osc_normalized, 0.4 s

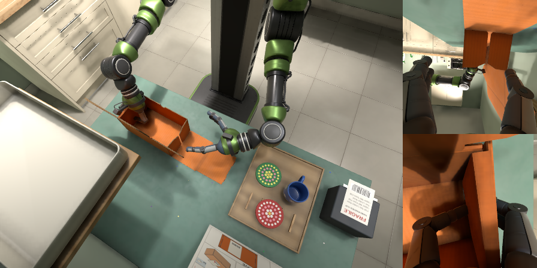R 568 -147 22, 26 -21 -94, -12 -98 18, 3, tips 0 -9 127, 12 11 130, -12 12 129. L 522 146 98, -3 -94 -33, 100 -3 0, 126, tips 0 76 145, 12 -75 146, -12 -75 146. Base. Camera 765 316 753, -33 -23 -91, -48 88 -5

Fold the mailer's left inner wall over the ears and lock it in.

[0.000, 0.000, 0.000, 0.000, 0.000, 0.000, 1.00, 0.000, 0.000, 0.000, 0.000, 0.000, 0.000, 0.000, 0.000, 0.000, -0.020, 0.043, 0.026, 0.281, -0.305, -0.189, -0.71, 0.000, -0.082, 0.000, 0.000, 0.082, 0.003, 0.000, 0.083, 0.003, 0.000, 0.000, 0.000]
